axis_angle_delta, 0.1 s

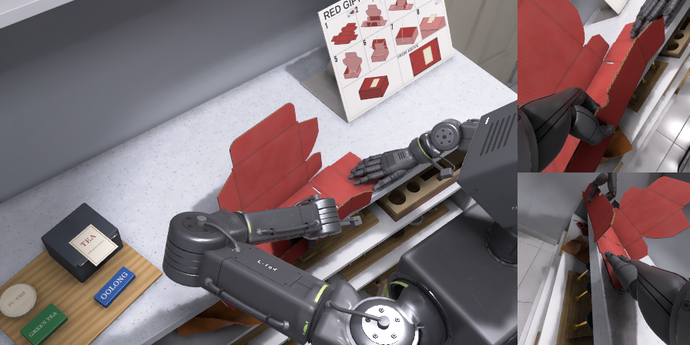R 440 -245 825, 7 11 -99, 49 86 13, 28, tips 47 87 63, 21 123 78, 1 133 80, -16 124 78, -34 103 71. L 406 35 879, -16 5 -99, -94 30 17, 0, tips 14 -29 104, 17 -41 105, 3 -35 103, -11 -38 102, -23 -40 92. Base. Camera -92 536 2021, 49 -36 -79, -59 -81 1

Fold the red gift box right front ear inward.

right position: -2.7 -0.5 -0.5; rotation: -0.29 0.23 -0.93 4.9; gripper: 1.3; thumb: 0.0 0.0 0.0; index: 0.2 -0.3 0.4; middle: 0.3 -0.8 0.8; ring: 0.2 -0.4 0.5; little: 0.0 0.0 0.0
left position: 0.1 0.0 -0.1; rotation: 0.33 0.01 -0.94 0.1; thumb: -0.4 -2.4 -1.1; index: -0.2 2.0 -1.0; middle: 0.1 0.3 -0.2; ring: 0.0 0.0 0.0; little: 0.0 0.0 0.0
base: 0.0 0.0 0.0
